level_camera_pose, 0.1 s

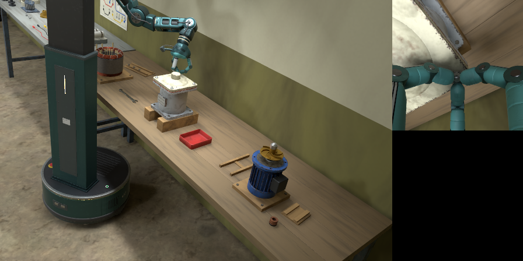R 13 760 1837, 1 100 0, 46 0 89, 10, tips 0 -14 136, 11 6 137, -11 6 137. Base. Camera 986, 7 51 86, 99 -13 0
R503690709501600500546500589010t500500500i500500500m500500500 B500500500

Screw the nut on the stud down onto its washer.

R503690709499600500572500570000t500504498i497497497m504498497
